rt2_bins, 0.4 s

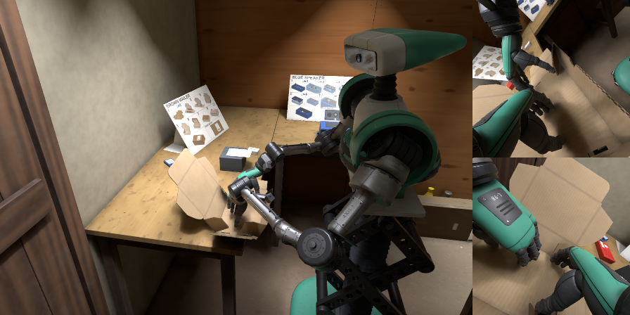R 447 -59 836, 0 17 -99, 100 2 0, 84, tips 14 -2 125, 21 96 126, 4 98 126, -12 98 122, -27 98 106. L 457 50 821, 19 6 -98, -7 100 4, 55, tips 15 -12 125, 21 -82 126, 4 -82 125, -12 -82 122, -27 -85 109. Base. Camera 263 979 1572, 18 -87 -46, -98 -20 -1

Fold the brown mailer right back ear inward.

0 129 106 128 128 128 128 39 128 127 128 128 129 128 128 127 128 128 128 128 128 128 128 128 128 128 128 128 128 92 128 128 128 128 127 128 128 128 128 128 128 128 128 128 128 128 128 128
